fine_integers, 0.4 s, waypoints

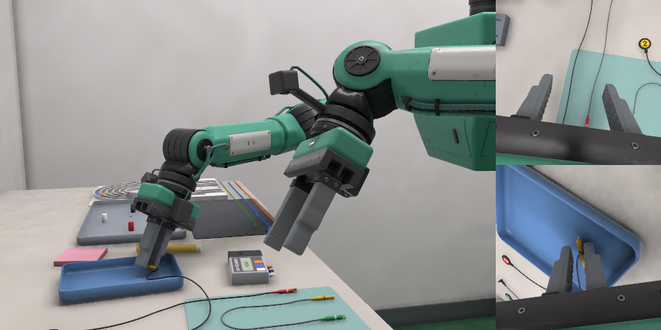R 744 258 24, 33 38 -86, -57 -65 -50, 14. L 550 549 148, 50 32 -81, 21 -95 -25, 59. Camera 616 1059 306, -5 -99 -15, -100 5 -1
74421,25776,2370,-24655,9278,-2400,1380,55022,54922,14751,-27249,-1877,-7881,5947

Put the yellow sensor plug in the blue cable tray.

72519,24147,7176,-24652,9256,-2510,2977,55020,54874,14805,-27245,-1875,-7881,5947
